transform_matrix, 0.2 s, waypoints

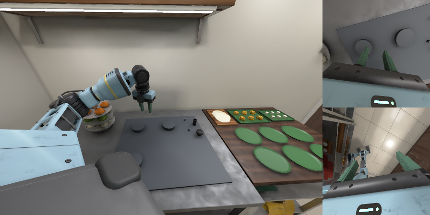R 314 -386 1153, 0 0 -100, 0 -100 0, 110. L 458 514 979, 11 5 -99, 46 -89 0, 40. Base. Head 49 32. Camera 181 68 1312, 56 64 -52, 75 -66 0
right matrix: 1.000 0.001 0.000 0.314 0.001 -1.000 -0.001 -0.386 0.000 0.001 -1.000 1.153; gripper: 0.110
left matrix: 0.884 0.456 0.106 0.458 0.453 -0.890 0.052 0.514 0.118 0.002 -0.993 0.979; gripper: 0.040
base: 0.000 0.000 0.000
head: 0.851 0.551

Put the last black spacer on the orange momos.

right matrix: 1.000 0.001 0.000 0.314 0.001 -1.000 0.000 -0.386 0.000 0.000 -1.000 1.153
left matrix: 0.898 0.421 0.130 0.501 0.417 -0.907 0.062 0.481 0.144 -0.002 -0.990 0.968
